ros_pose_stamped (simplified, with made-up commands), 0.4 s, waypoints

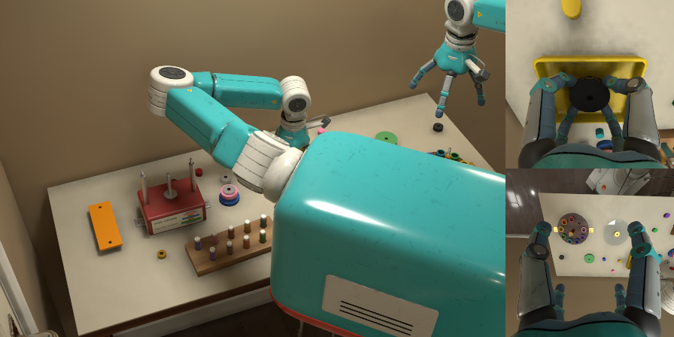R 419 10 306, 0 0 -100, 0 100 0, 126, tips 0 -73 123, 72 0 123, 0 72 123, -72 0 123. L 360 334 23, -1 -1 -100, -2 -100 1, 53, tips 0 33 123, 33 0 123, 0 -34 123, -33 0 123. Base. Camera -794 -63 1230, 65 28 -71, 40 -92 0
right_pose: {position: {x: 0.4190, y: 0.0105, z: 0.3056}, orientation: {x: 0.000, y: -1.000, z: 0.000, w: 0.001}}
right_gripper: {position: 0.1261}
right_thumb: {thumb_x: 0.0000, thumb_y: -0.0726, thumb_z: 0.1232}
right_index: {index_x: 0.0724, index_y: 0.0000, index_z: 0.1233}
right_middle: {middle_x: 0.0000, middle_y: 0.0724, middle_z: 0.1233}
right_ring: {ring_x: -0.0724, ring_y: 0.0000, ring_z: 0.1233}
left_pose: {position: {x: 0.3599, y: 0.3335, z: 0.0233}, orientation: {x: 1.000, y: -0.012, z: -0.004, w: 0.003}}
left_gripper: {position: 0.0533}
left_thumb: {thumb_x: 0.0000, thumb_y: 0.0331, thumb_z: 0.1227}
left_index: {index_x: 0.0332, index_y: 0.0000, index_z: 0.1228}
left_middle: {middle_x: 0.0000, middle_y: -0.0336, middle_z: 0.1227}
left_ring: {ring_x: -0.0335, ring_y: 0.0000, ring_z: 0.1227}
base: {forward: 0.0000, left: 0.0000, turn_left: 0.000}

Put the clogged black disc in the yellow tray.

right_pose: {position: {x: 0.4195, y: 0.0102, z: 0.3055}, orientation: {x: 0.000, y: -1.000, z: 0.000, w: 0.000}}
left_pose: {position: {x: 0.3594, y: 0.3329, z: 0.0150}, orientation: {x: 1.000, y: -0.013, z: -0.003, w: 0.003}}
left_gripper: {position: 0.0390}
left_thumb: {thumb_x: 0.0000, thumb_y: 0.0242, thumb_z: 0.1202}
left_index: {index_x: 0.0198, index_y: 0.0000, index_z: 0.1189}
left_middle: {middle_x: 0.0000, middle_y: -0.0208, middle_z: 0.1193}
left_ring: {ring_x: -0.0206, ring_y: 0.0000, ring_z: 0.1193}
base: {forward: -0.0001, left: 0.0000, turn_left: -0.001}
